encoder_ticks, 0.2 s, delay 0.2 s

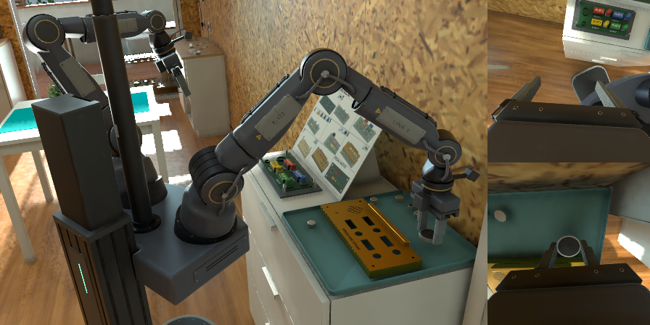R joints 28 35 -35 77 10 56 -27, 368 -604 866, 0 0 -100, -53 -85 0, 46. L joints 1 -15 13 111 -11 72 -19, 336 210 1124, 27 -15 -95, -50 -86 0, 110. Torso joints 487. Base. Camera -556 -874 1493, 66 62 -43, 66 -75 -7
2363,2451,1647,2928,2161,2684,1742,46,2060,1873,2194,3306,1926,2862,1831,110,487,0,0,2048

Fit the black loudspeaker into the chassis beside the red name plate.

2196,2349,1634,3110,2066,2621,1798,36,2060,1873,2193,3306,1926,2861,1831,110,487,0,0,2048
